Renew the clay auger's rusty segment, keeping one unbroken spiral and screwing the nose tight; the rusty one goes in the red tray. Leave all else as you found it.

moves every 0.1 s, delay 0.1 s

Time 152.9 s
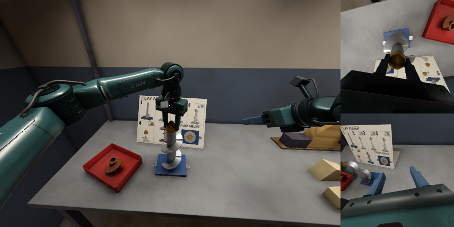C530 R576559337477564574596500530067e635539239 L502574343501600500414501551041e435531310

L500500499500507501500
hold
hold
L500500499500499501512
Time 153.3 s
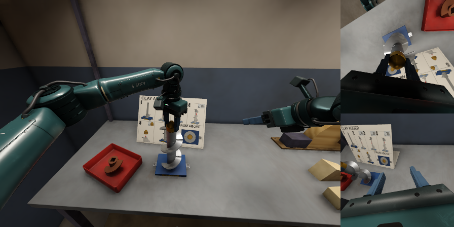C530 R576559337477564574596500530067e635539239 L502574343501600500424501565041e435531310

L500500499500496501500
L500500499500480501500
L500500500500463500500
L500500501500451500500
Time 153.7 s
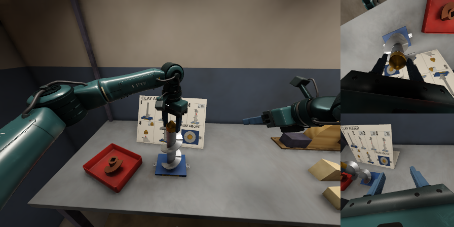C530 R576559337477564574596500530067e635539239 L502574343501600500417501556053e435531310

L500500501500445500500
L500500500500443499500
L500500500501442499500
L499500500501442499500
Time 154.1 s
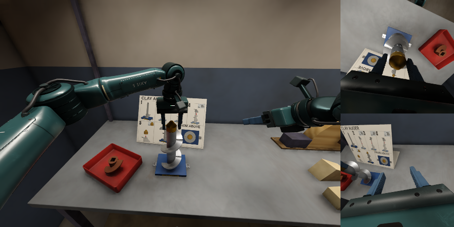C530 R576559337477564574596500530067e635539239 L502574343500600500400500495053e435530310

L500500500500442499500
L500500500500442499500
L500500500500442499500e499492498
L500500500500443499500
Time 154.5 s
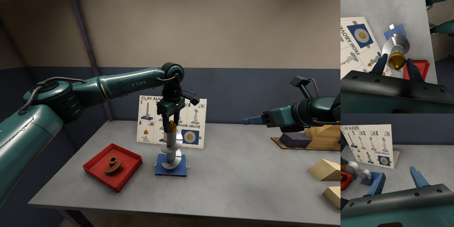C530 R576559337477564574596500530067e635539239 L502574343500600500445500416053e435529309

L500500500500443499500
L500500500500442500500
L500500500500442500500
L500500500501442499500
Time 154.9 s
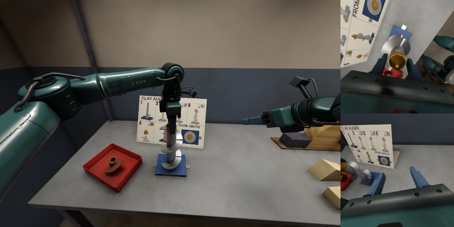C530 R576559337477564574596500530067e635539239 L502574343500600500525500403053e435526309

L500500500501442499500
L500499500500443499500
L500500500500443499500
L500500500500442499500
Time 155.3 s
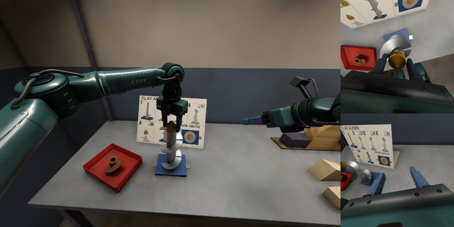C530 R576559337477564574596500530067e635539239 L502574343500600500588500453053e435524308

L500500500500442499500
L500500500500442500500e502490497
L500500500500444500500
L500500500501454500500
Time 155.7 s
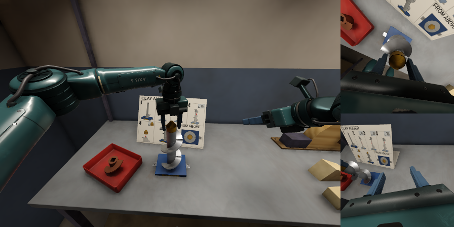C530 R576559337477564574596500530067e635539239 L502574343501600500597499524053e435521307

L499500500500466499477
L500500500500482499500
L500500500500493500500
hold
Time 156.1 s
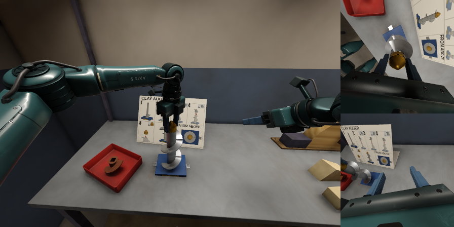C530 R576559337477564574596500530067e635539239 L502575343501600500566500575042e435519307

L500500500500503500500
L500500500500517500500
L500500500500533500500
L500500500500544501500
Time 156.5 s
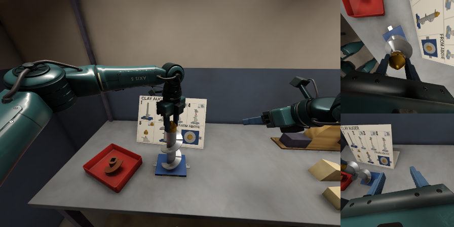C530 R576559337477564574596500530067e635539239 L502575343500600500572500570041e436520307

L500500500500550501500
L500500500500552501500
L500500499500553502500
L500500499500553502500
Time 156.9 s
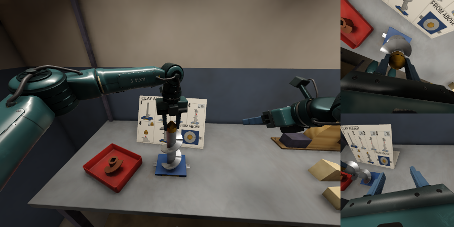C530 R576559337477564574596500530067e635539239 L502575343501600500600499509041e435522308

L500500499500553502500
L500500500500552502500
L500500500500552502500
L500500500500553502500
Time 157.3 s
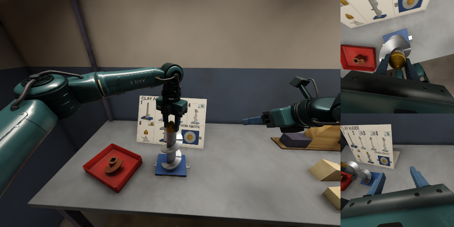C530 R576559337477564574596500530067e635539239 L502575343502600500578499438041e434525308

L500500500501553502500
L500500500501553502500
L500500500501553502500
L500500500501553502500
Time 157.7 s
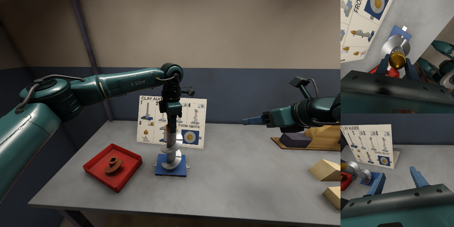C530 R576559337477564574596500530067e635539239 L502575343502600499514499401041e435528309

L500500500501553502500
L500500500501553501500e501499500
L500500500501552501500
L500500500501552501500
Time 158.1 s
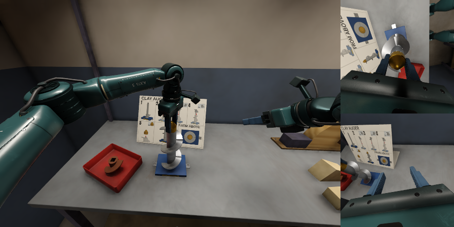C530 R576559337477564574596500530067e635539239 L502575343501600499442500419041e435529309

L500500500501552501500
L500500500501547501500
L500500500501539501500
L500500500501530501500
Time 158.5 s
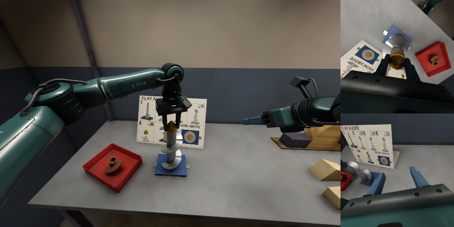C530 R576559337477564574596500530067e635539239 L502575343501600499403501477041e435530310

L500500500501524501500
L500500500501521501500
L500500500500520501500
L500500500500520501500
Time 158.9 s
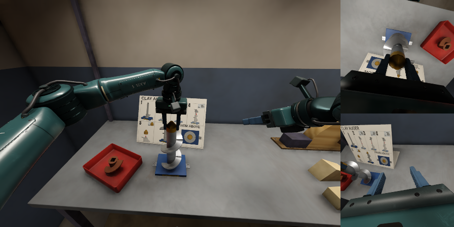C530 R576559337477564574596500530067e635539239 L502575343501600500401501514041e435531310

L500500500500520501500
L500500500500514501500
hold
hold
